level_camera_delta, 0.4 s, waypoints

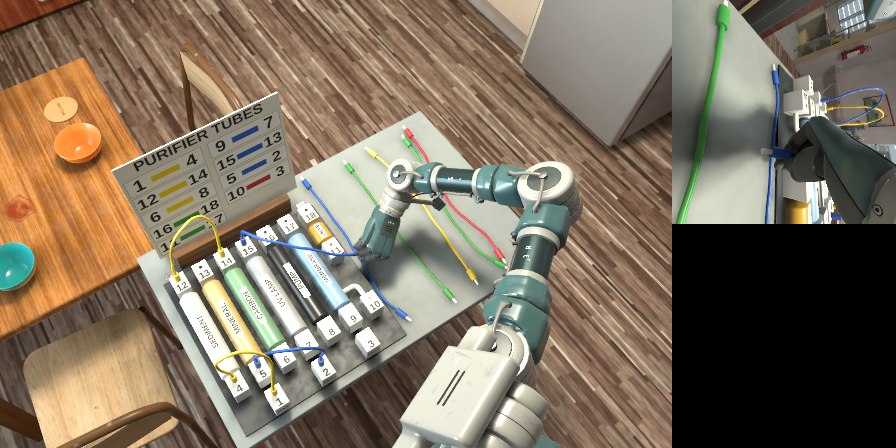R 58 1264 649, -50 87 3, -7 0 -100, 0, tips 9 57 116, 20 36 116, 6 45 63, -10 44 56, -22 42 51. Base. Camera 2092, 0 87 50, 100 1 0

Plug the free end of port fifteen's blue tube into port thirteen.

R500504501500500500501t509514491i503488491m500500501r499500501l500500500 B500500500
